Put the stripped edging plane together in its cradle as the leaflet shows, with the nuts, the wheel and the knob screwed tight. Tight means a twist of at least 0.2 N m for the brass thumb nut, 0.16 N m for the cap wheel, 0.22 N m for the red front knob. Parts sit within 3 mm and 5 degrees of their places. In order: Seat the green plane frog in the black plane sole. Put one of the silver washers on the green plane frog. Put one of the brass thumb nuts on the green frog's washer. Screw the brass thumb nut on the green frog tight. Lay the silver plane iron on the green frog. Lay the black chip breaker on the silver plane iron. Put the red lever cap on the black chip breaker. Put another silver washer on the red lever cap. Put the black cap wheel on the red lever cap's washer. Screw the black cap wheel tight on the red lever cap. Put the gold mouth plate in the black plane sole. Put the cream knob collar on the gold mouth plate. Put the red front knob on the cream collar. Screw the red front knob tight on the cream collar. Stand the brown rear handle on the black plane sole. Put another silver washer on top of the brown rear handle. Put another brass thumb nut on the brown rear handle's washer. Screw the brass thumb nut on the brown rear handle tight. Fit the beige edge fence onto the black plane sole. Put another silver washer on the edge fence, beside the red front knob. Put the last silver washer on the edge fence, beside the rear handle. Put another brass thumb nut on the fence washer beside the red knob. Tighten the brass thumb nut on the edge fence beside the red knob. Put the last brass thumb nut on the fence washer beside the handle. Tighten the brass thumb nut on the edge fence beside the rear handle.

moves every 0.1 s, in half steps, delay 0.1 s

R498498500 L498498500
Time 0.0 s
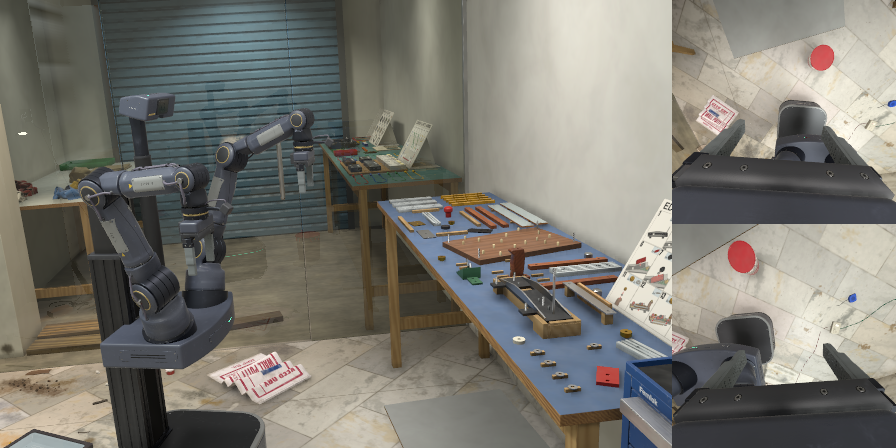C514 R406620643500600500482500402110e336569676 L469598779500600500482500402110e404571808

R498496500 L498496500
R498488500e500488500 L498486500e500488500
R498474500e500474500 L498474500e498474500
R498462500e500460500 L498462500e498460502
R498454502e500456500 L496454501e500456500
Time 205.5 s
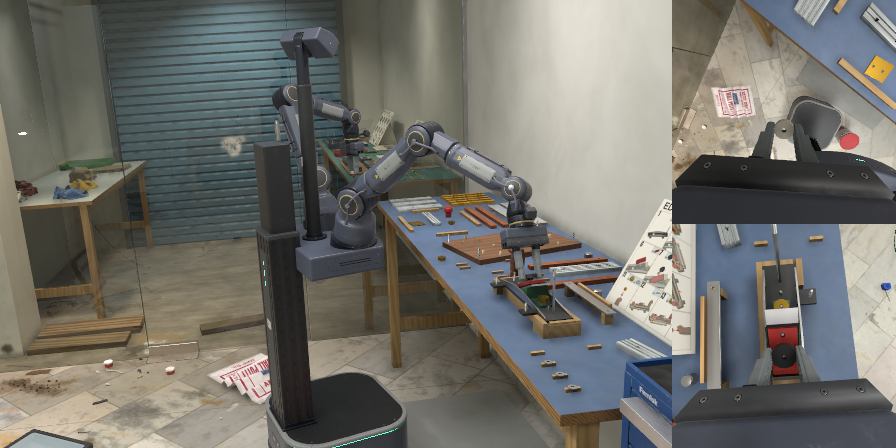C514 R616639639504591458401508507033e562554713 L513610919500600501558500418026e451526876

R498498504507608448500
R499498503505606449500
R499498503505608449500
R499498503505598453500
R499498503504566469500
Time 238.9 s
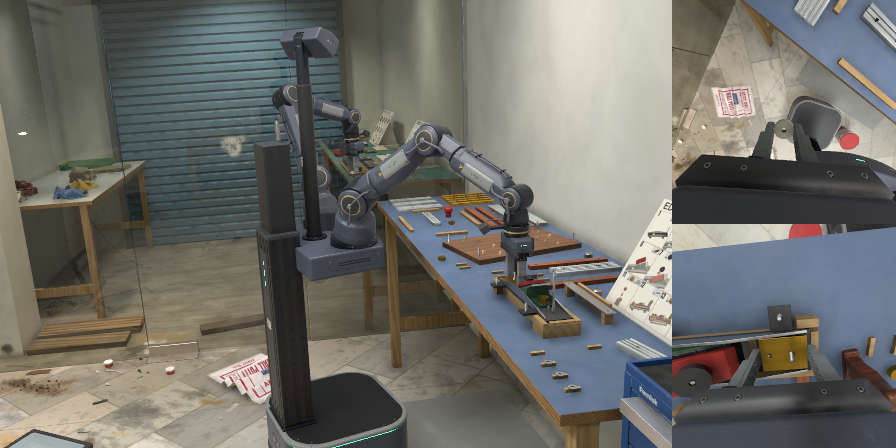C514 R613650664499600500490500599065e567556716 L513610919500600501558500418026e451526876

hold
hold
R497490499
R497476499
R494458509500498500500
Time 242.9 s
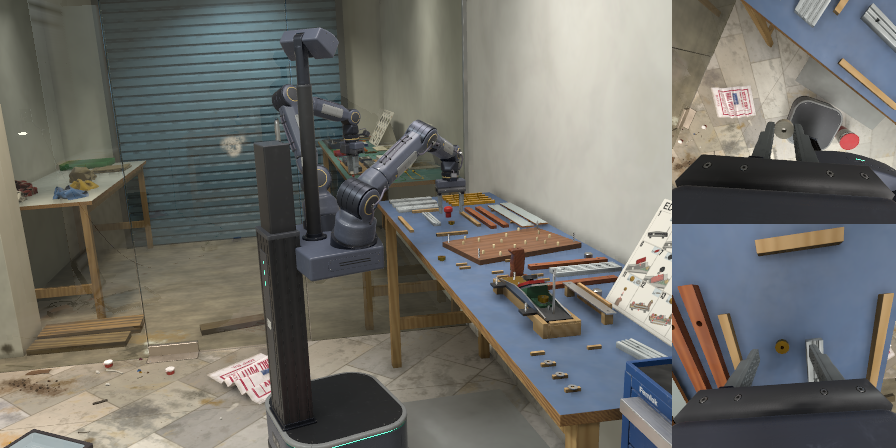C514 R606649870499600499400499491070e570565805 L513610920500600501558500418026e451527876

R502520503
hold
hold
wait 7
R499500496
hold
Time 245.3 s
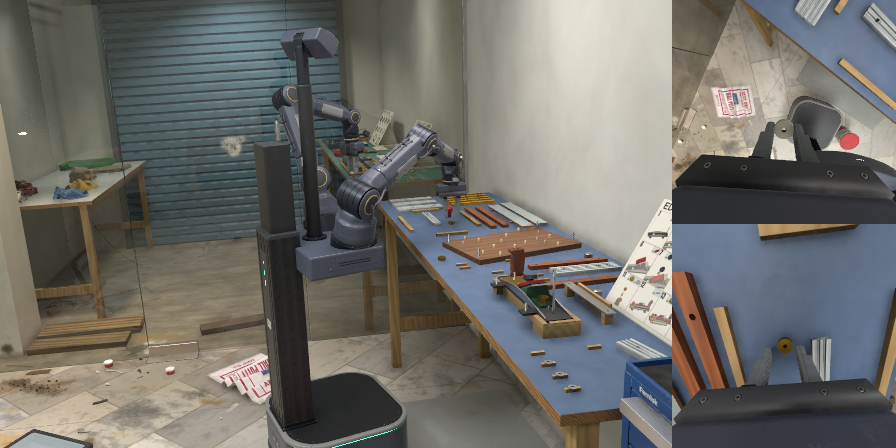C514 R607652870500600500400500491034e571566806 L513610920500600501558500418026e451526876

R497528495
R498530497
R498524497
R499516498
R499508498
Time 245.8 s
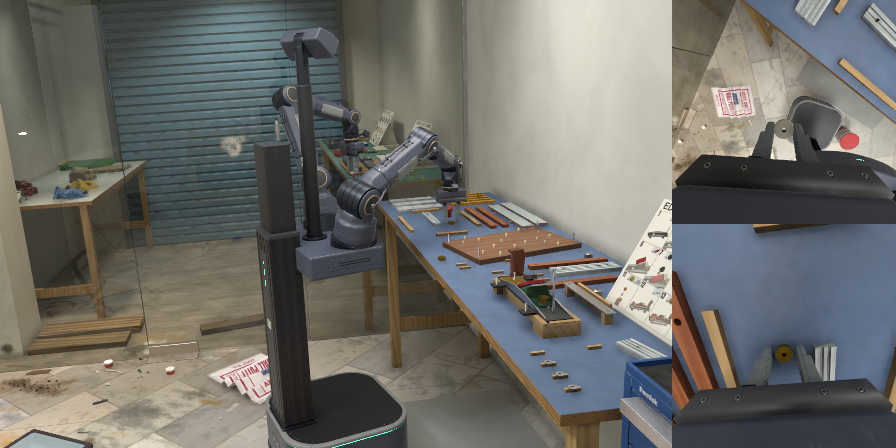C514 R607658870500600500400500491034e571569807 L513610920500600501558500418026e451526876

hold
hold
R499498498500500500465
hold
hold
hold
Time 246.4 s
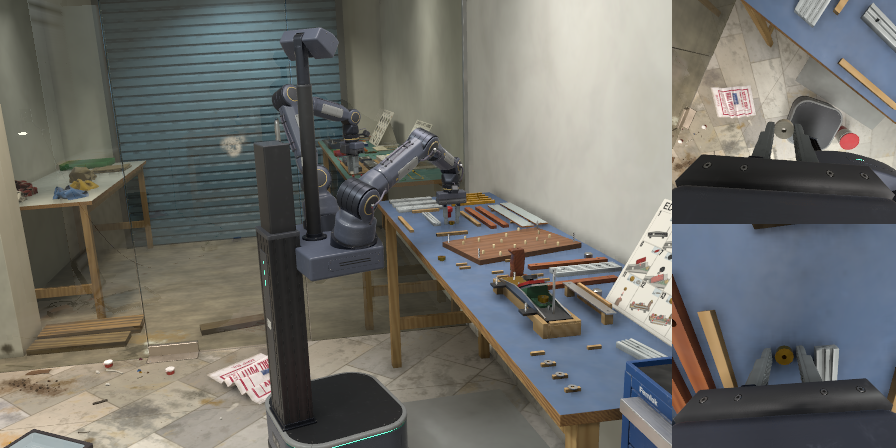C514 R607659870500600500400500491025e571569807 L513610920500600501558500418026e451526876

hold
hold
R498482494
R497466488
R494456461502496499500
R488460431500490500500
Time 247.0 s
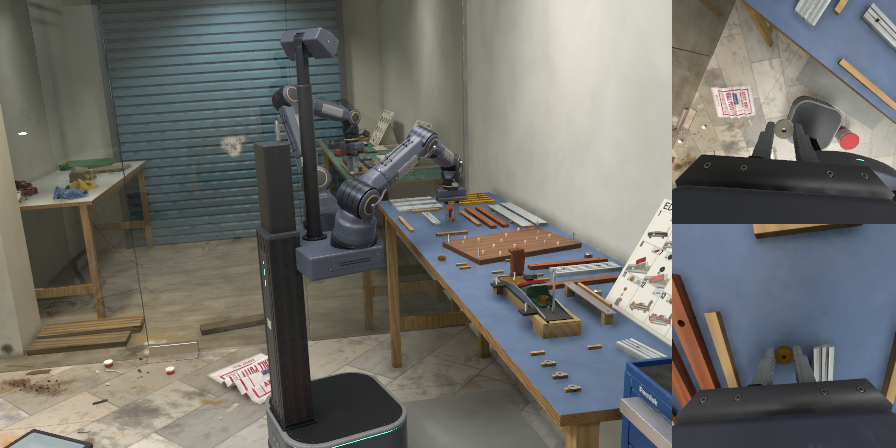C514 R606654867500600500401500490025e571564804 L513610920500600500558500418026e451526876

R485458397500486500500e503424412
R480456377500484500500e497420397
R478456371500484500500e488426393
R477456367498482501500
R480456370499482503500
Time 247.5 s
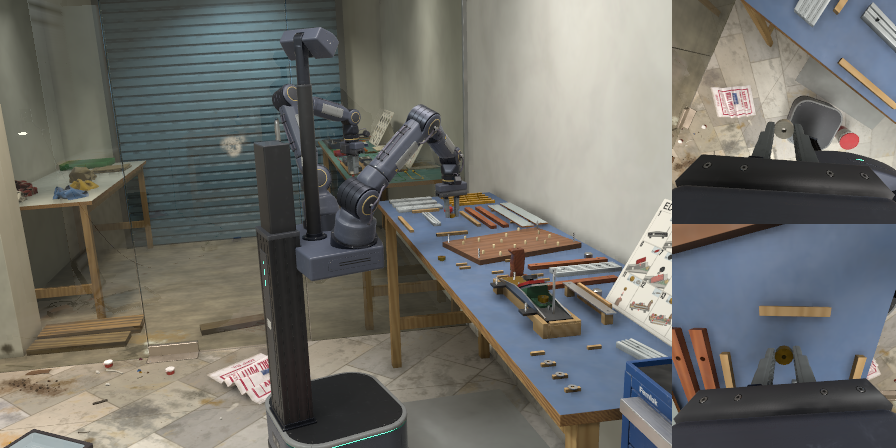C514 R601642834501600500403501475025e568545778 L512610919500600500558500418026e451526876

R480456370498484501500
R479458368500484500500
R477458367498484501500
R479456368498482501500
R479456373498482501500
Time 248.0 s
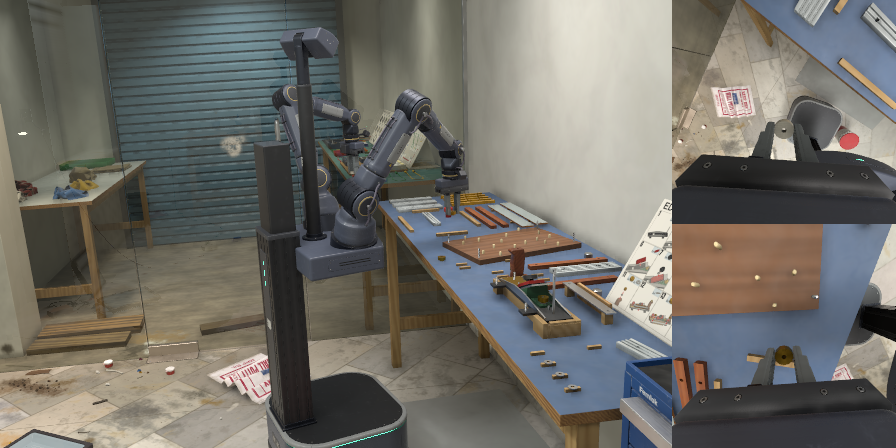C514 R596633804501600500408501462025e555532752 L513610919500600500558500418026e451526876

R479458373498484501500
R480458370498484501500
R479456368500484500500
R480456370500482500500
R478456371498482501500
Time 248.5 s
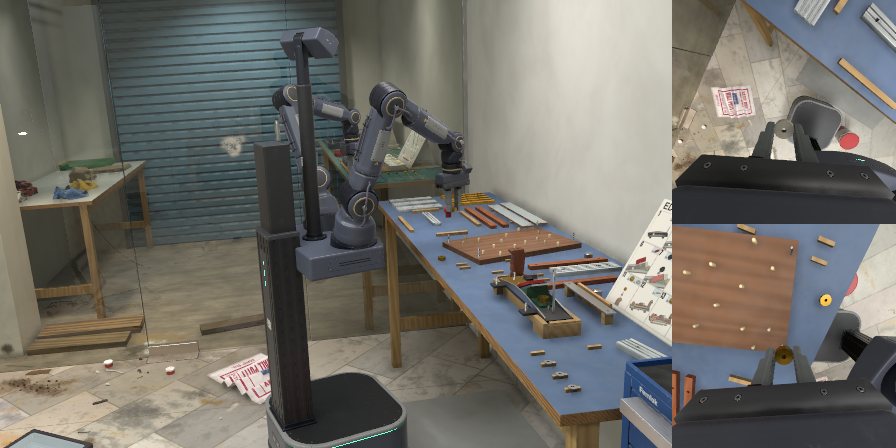C514 R591622772501600501414501448025e532526735 L513610919500600500558500418026e451526876

R479458373498484501500
R479458373498484501500
R482460381498484501500
R484466398500486500500
R487472418500490500500
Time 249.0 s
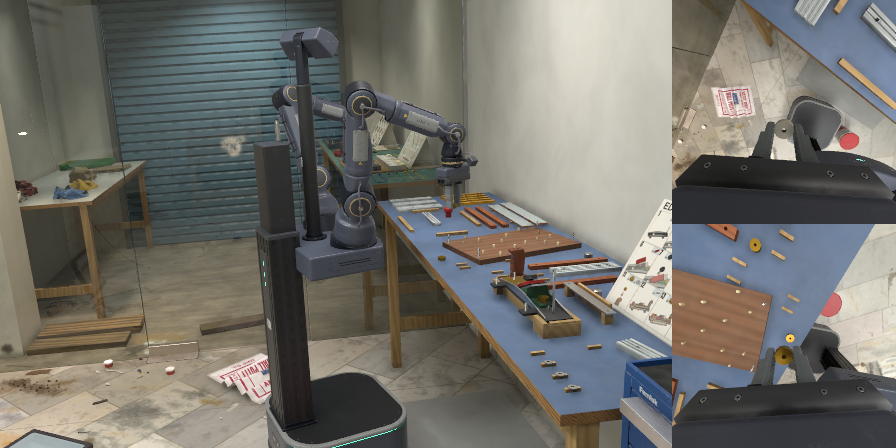C514 R586612742501600501423501437025e514524731 L513610919500600501558500418026e451526876

R492482443498494501500
R496488464498496501500
R497494485
R498496494
hold
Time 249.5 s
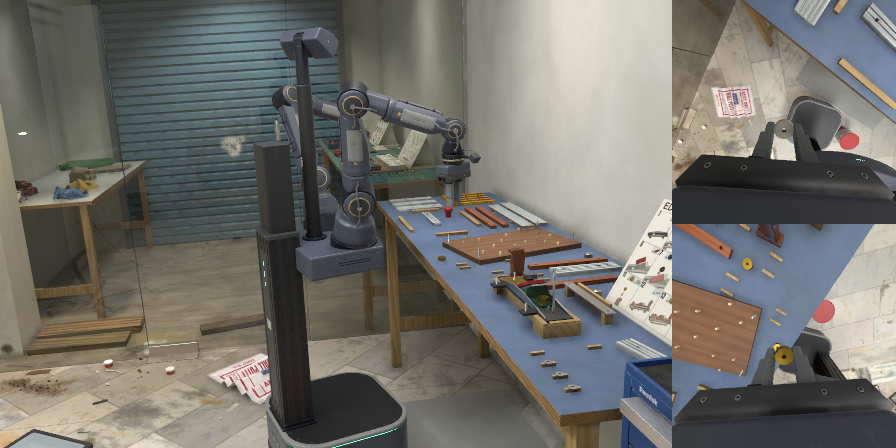C514 R585610733500600500425501434025e511524731 L513610919500600501558500418026e451526876

hold
hold
hold
R498500501
R499500503
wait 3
B499501497
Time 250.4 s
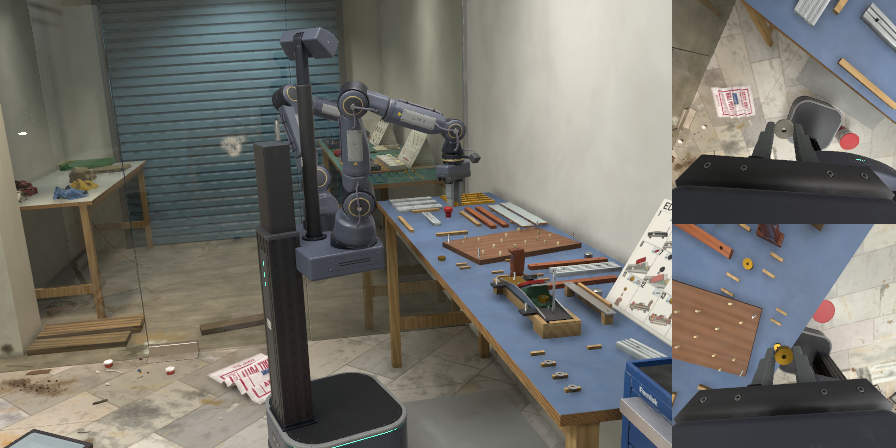C514 R585610734500600500425500434025e511524731 L513610919500600501558500418026e451526876

B496503487
B492507472
B488511457
B484514444
B481517434
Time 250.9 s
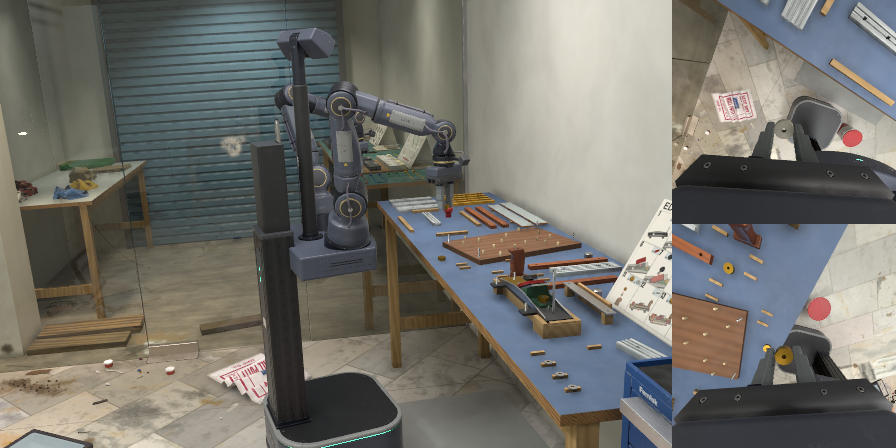C514 R571610724500600500418500443025e498524730 L520610917500600501548500412026e454526881

B479519426
B478521422
B479520423
B479519425
B481517433
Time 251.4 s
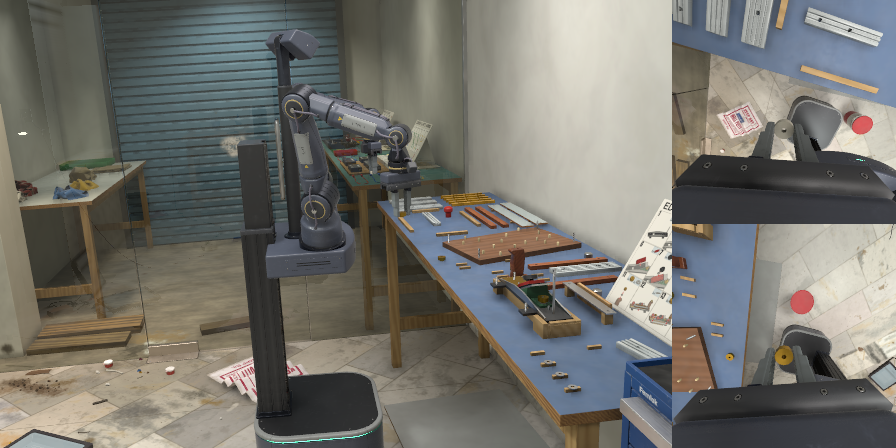C514 R535610709501600500406501466025e466524734 L536610908501600500523500403026e463526891

B483515442
B488511455
B491508467
R501500498 B495504483
B499501492
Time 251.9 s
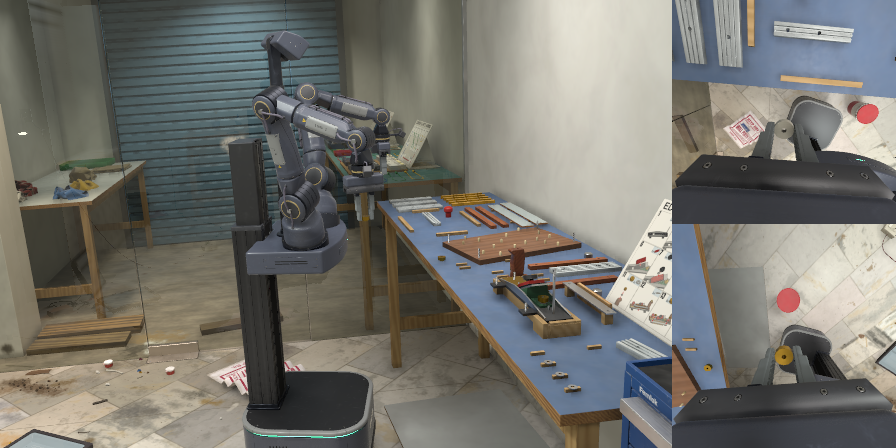C514 R513610705501600500402501481025e449524740 L544610902501600500509500400026e469526895

B501499488
B501498477
B502497464
B503497453
B503496443
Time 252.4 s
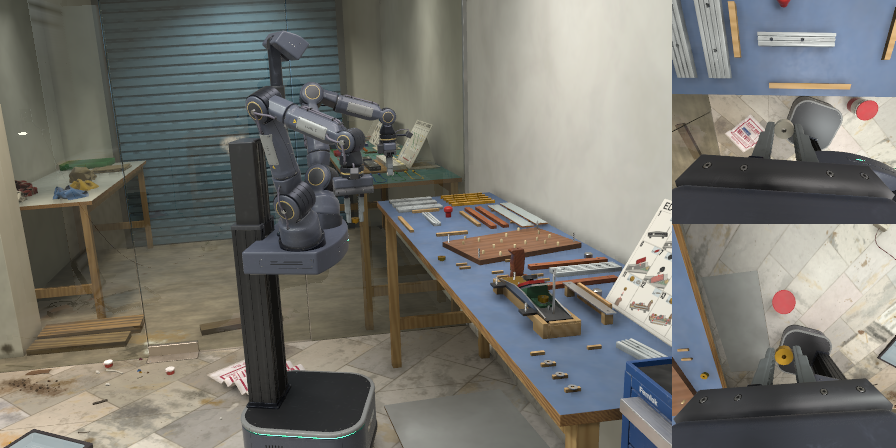C514 R503610698501600500400501490025e442524739 L552610892501600500499500400026e478526892

B503495435
B504494427
B504494422
B504494418
B504494417
